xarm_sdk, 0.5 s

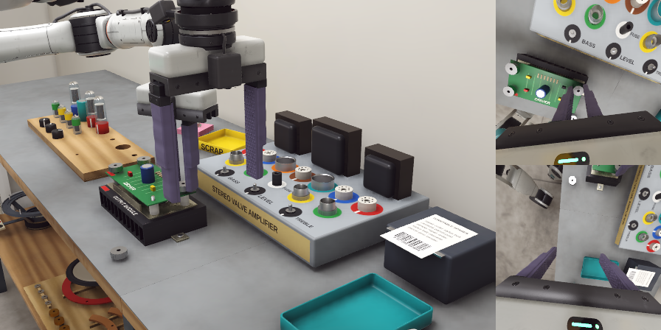R 524 -202 1017, 0 0 -100, 91 42 0, 108. L 493 60 908, 0 0 -100, 80 -61 0, 25. Camera 467 -850 1288, 14 92 -36, 99 -16 -3
right.set_servo_cartesian([524.3, -202.0, 1017.1, -179.8, 0.1, 114.9])
right.set_gripper_position(714)
left.set_servo_cartesian([492.6, 59.7, 907.6, 179.9, -0.1, 52.7])
left.set_gripper_position(163)

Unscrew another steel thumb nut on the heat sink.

right.set_servo_cartesian([524.1, -202.5, 1016.3, -179.7, 0.1, 114.9])
left.set_servo_cartesian([493.2, 59.1, 907.6, 179.6, 0.3, 120.3])
left.set_gripper_position(1)
